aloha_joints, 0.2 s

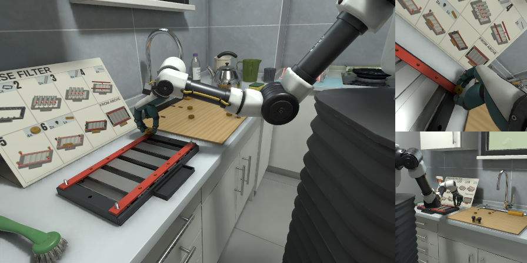R joints 28 10 81 -6 -74 23, 580 -342 47, -1 0 -100, 90 -43 -1, 26, tips 15 26 124, 24 67 125, 6 67 126, -10 41 61, -22 40 55. Torso joints 356. Base. Camera 396 349 359, 2 -90 -43, -100 -1 -2
[0.483, 0.166, 1.421, -0.105, -1.288, 0.410, 0.27, 0.015, 0.026, 0.124, 0.024, 0.067, 0.125, 0.006, 0.067, 0.126, -0.010, 0.041, 0.061, -0.022, 0.040, 0.055, 0.356, 0.000, 0.000, 0.000]

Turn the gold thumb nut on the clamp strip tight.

[0.488, 0.308, 1.443, 0.374, -1.274, -0.130, 0.28, 0.014, 0.026, 0.124, 0.024, 0.067, 0.125, 0.006, 0.067, 0.125, -0.010, 0.041, 0.062, -0.021, 0.039, 0.059, 0.356, 0.000, 0.000, 0.000]
